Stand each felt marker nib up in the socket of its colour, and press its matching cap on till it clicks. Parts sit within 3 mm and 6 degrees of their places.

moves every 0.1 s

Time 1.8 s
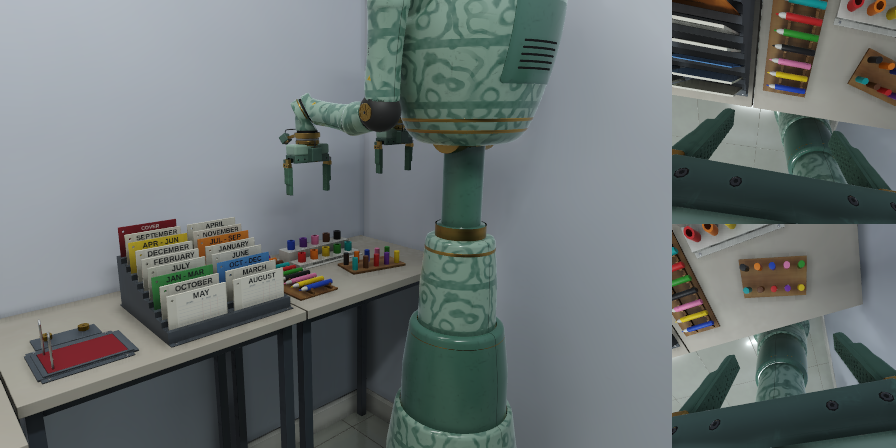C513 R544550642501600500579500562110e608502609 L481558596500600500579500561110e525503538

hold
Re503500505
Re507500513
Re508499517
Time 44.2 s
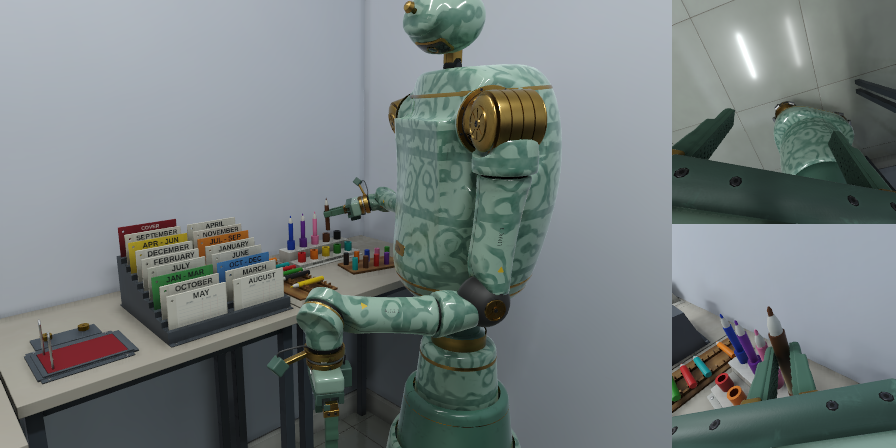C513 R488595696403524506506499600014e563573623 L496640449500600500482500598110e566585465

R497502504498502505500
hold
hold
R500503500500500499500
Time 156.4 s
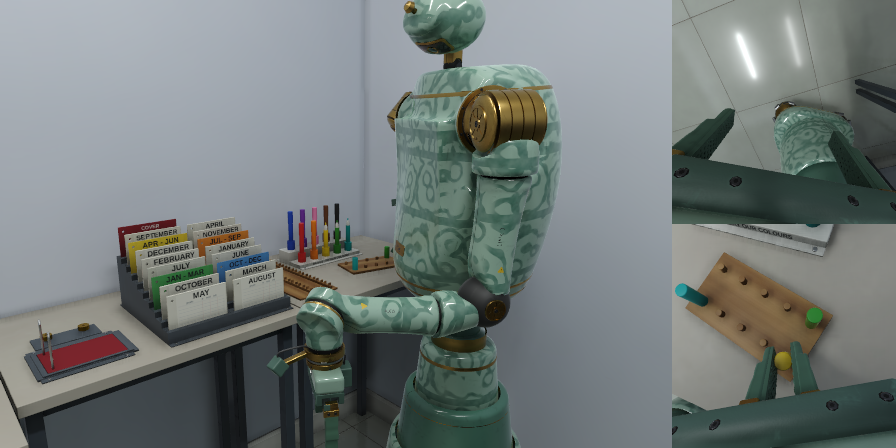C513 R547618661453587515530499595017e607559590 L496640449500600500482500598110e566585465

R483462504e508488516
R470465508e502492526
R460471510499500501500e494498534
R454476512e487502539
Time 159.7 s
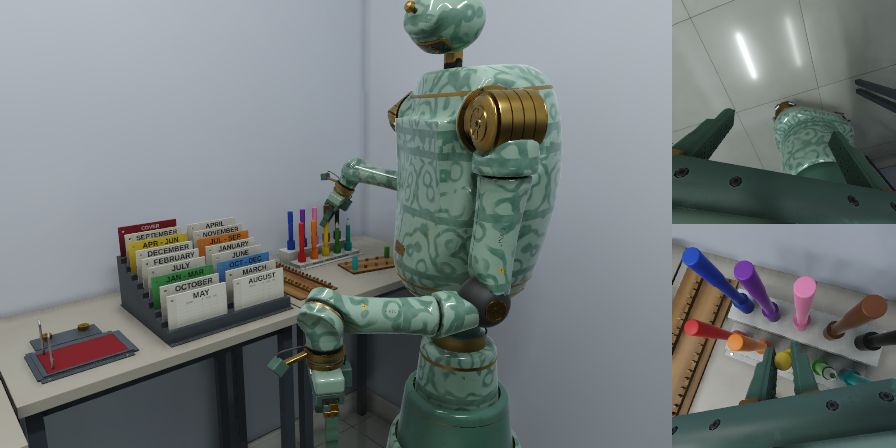C513 R488600677453587516532500595017e578560634 L496640449500600500482500598110e566585465

R501499500499500500511e499502499
hold
R501497499
R508493497
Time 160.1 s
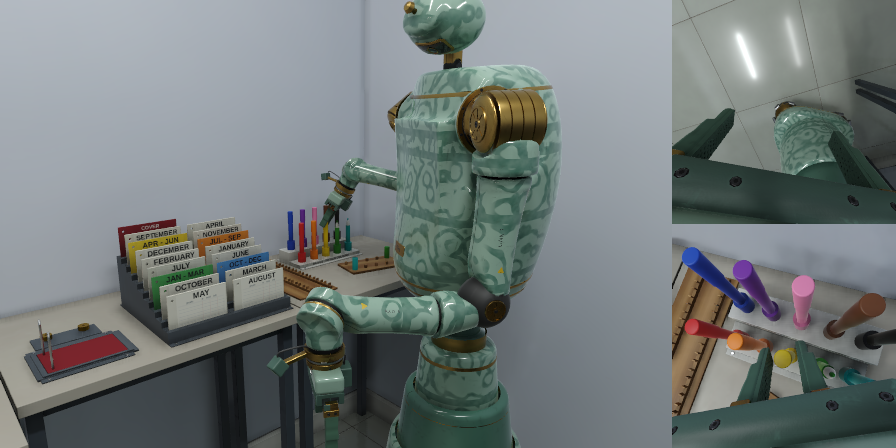C513 R488600677453587515532501595028e578560634 L496640449500600500482500598110e566586465

R518490495
R530491493
R539495492500499499500
R544502494
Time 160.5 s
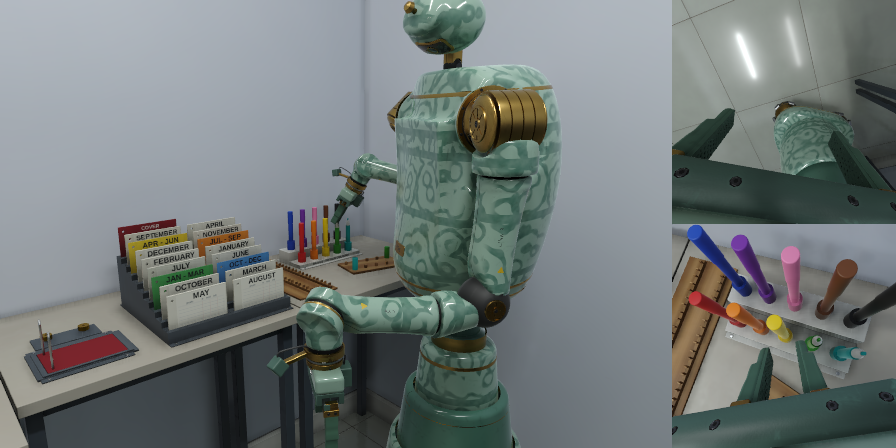C513 R500596674453587515531500595028e588557629 L496640449500600500482500598110e566586465

R545509497e529499471
R546515499e524502468
R545519500e521501469
R544521501e518500472
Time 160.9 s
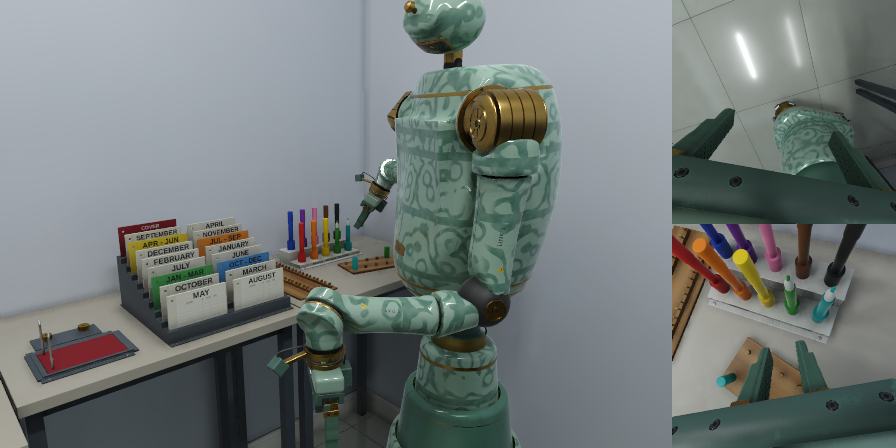C513 R520602674453587515531500595028e599557617 L496640449500600500482500598110e566585465

R543522501e514501474
R540522501500499500500
R535521501
R525518501
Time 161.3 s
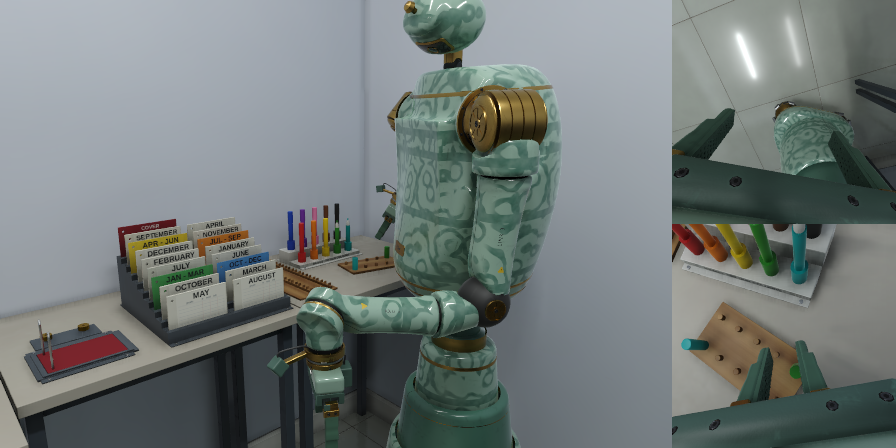C513 R537611674453587514530500595028e604557607 L496640449500600500482500598110e566585465

R515514500
R506509500500500499500
R502503500
R500500500
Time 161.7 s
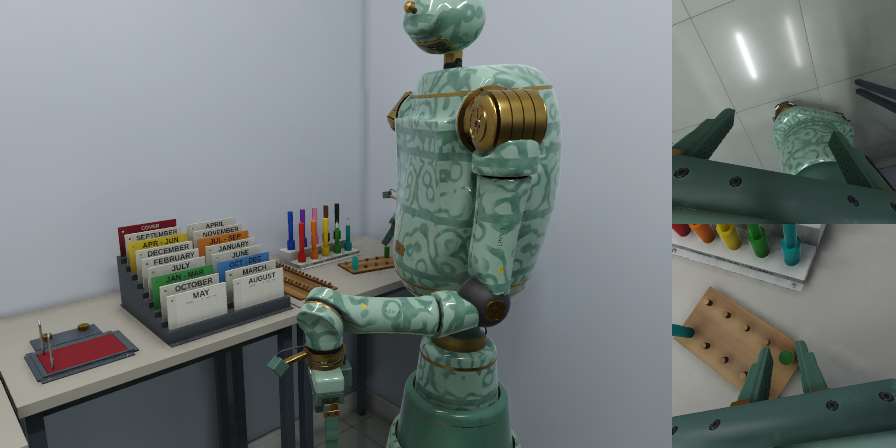C513 R541615674453587514530500596028e604558605 L496640449500600500482500598110e566585465

hold
R500501500
R499511500
R499521500
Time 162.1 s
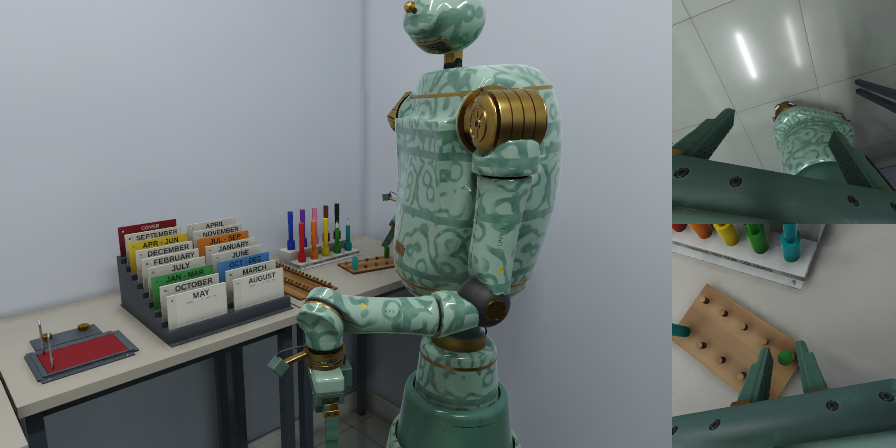C513 R541619674453587514530500596028e604559605 L496640449500600500482500598110e566585465

R500520500
R500514499501500500500e493509494
R500508500
hold
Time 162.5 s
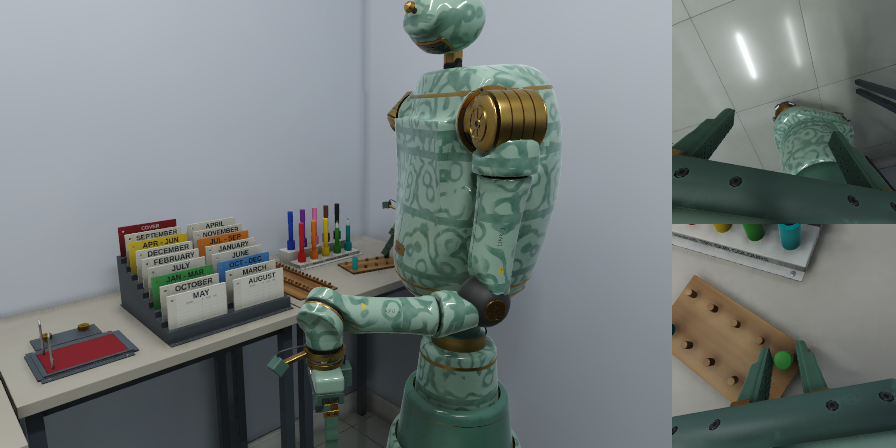C513 R541624674453587515529499596028e601563603 L496640449500600500482500598110e566585465

hold
R501500500500501500472
hold
hold
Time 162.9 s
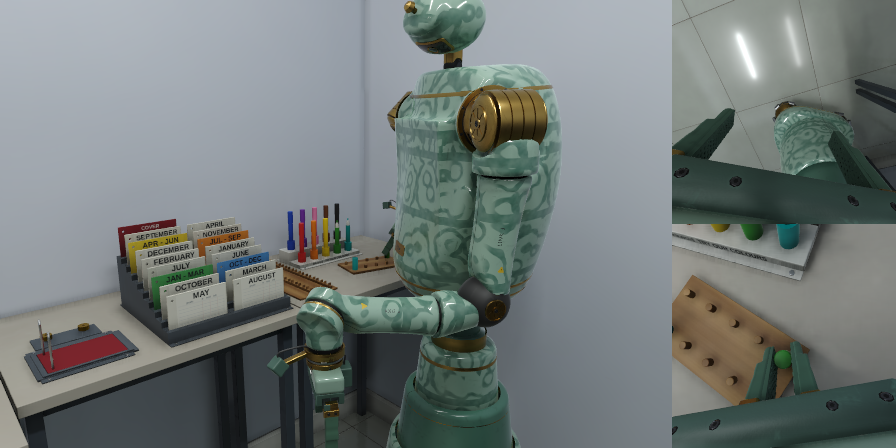C513 R541624674453587516530499595017e601563603 L496640449500600500482500598110e566585465

hold
R500498500
R500489499
R499478500
R494468501
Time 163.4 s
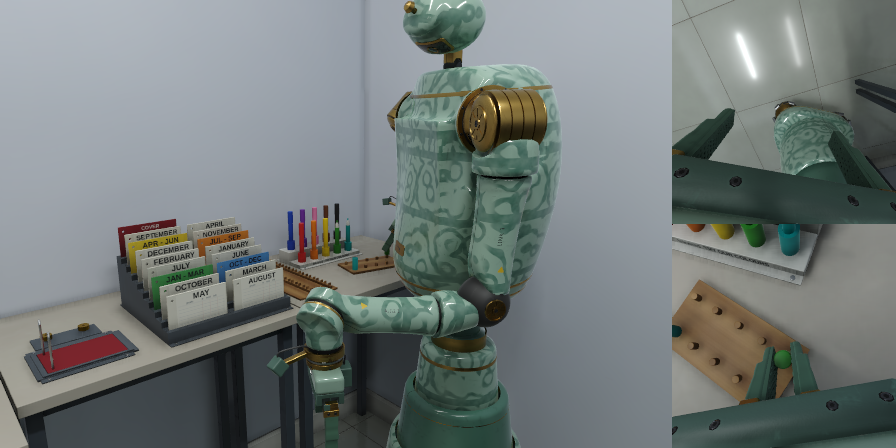C513 R541620674453587516530499595017e603560604 L496640449500600500482500598110e566585465

R487462503e508486513
R476462506e501489521
R467466508
R460471510499501501500
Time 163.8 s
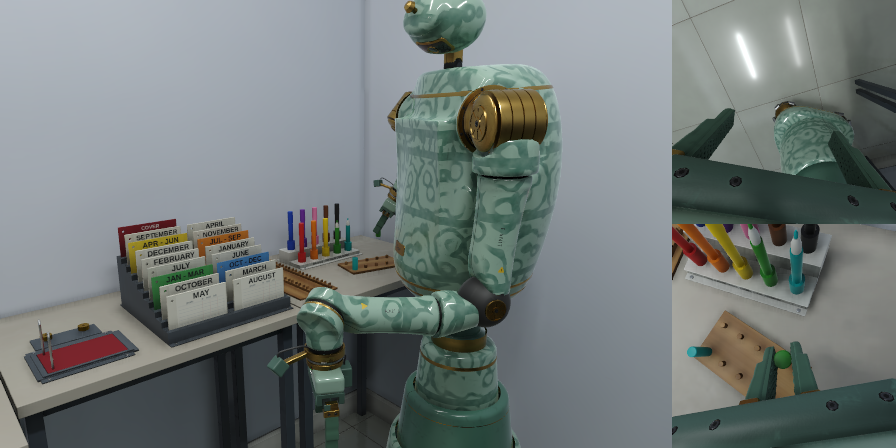C513 R531604676453587516531499595017e604555612 L496640449500600500482500598110e566585465

R458477511
R456479511e478498534
R455481511e474498533
R457483512e473496532
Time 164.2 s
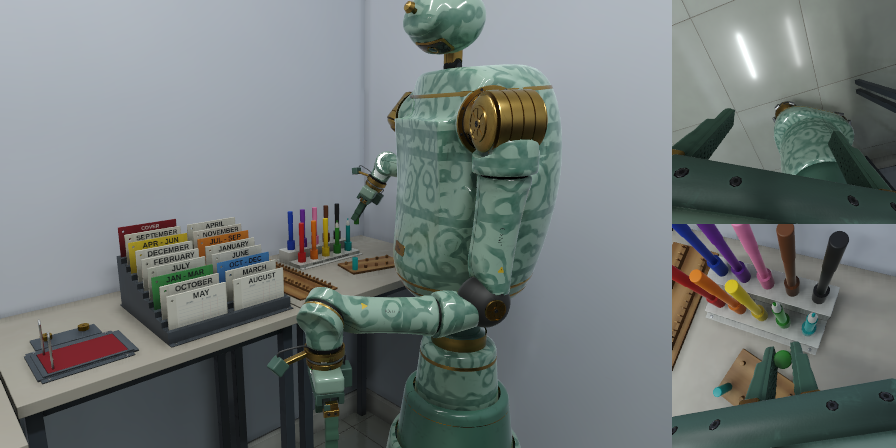C513 R512595681453587515531500595017e595553627 L496640449500600500482500598110e566585465

R461486512501501500500e473496528
R470492510
R480498507
R490500504
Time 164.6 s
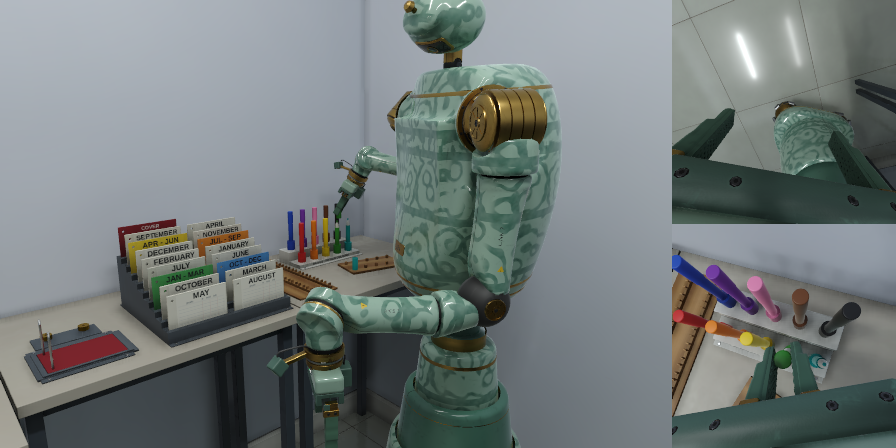C513 R499591685453587516532500595017e585552637 L496640449500600500482500598110e566585465

hold
hold
hold
R501504500499500500500
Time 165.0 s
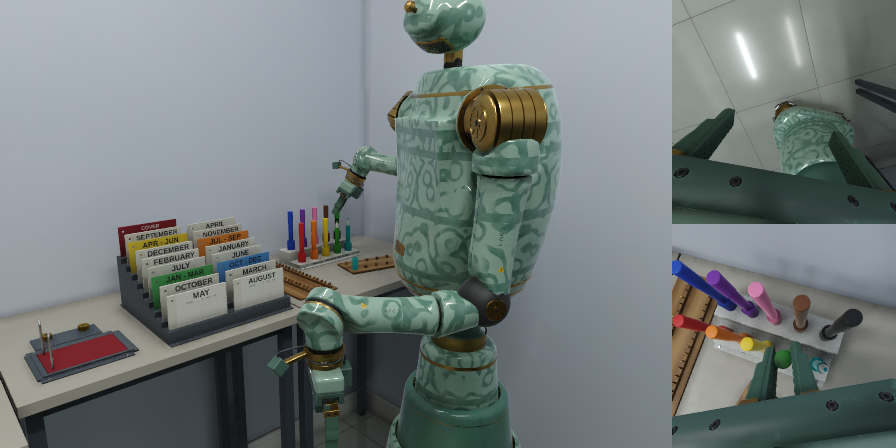C513 R498591686453587517532499595017e584552637 L496640449500600500482500598110e566585465

R501508500
R501512499
R500515499
R500517500
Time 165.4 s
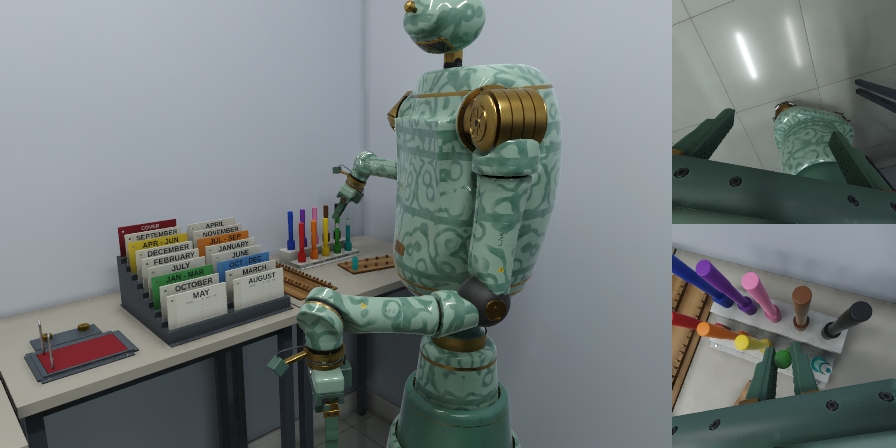C513 R498596685453587516532500595017e583554636 L496640449500600500482500598110e566585465

R500516500
R501514500500500499500
R501513499499500498500
R500513500
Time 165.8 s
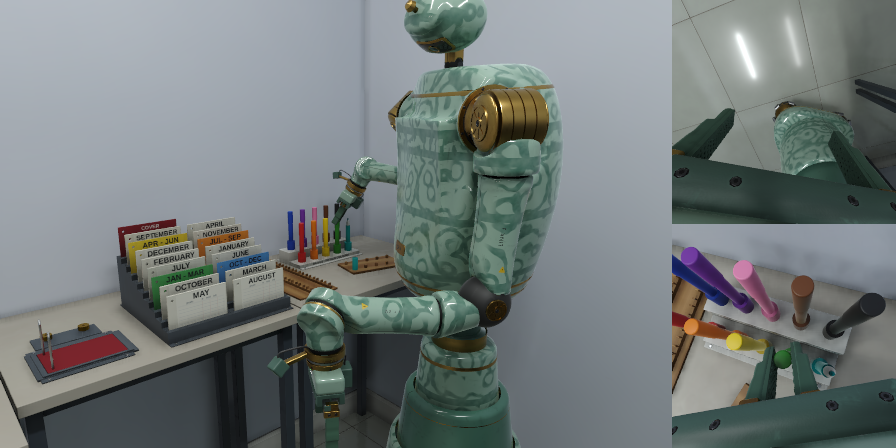C513 R498600685453587517532500595017e583556635 L496640449500600501482499598110e566585465

hold
hold
hold
R501506500499500499500
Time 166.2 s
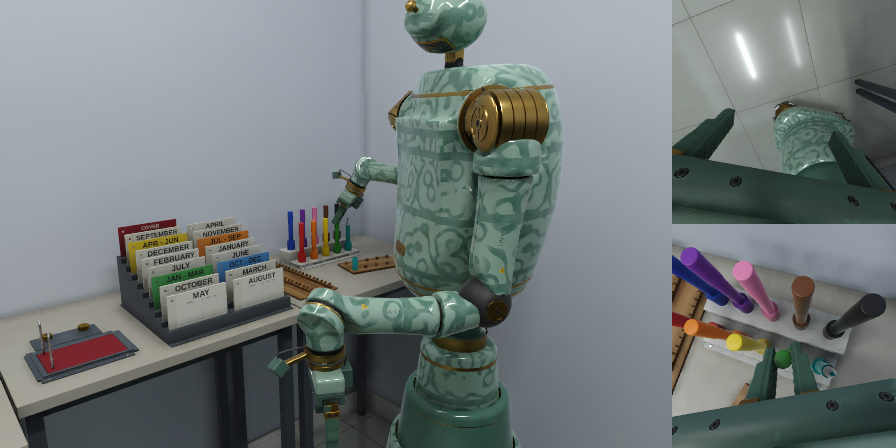C513 R498600685453587516532500595017e582556635 L496640449500600501482500598110e566585465

R501501500499500500500
R501499500
R501499500500500500511
R500499499500500500500
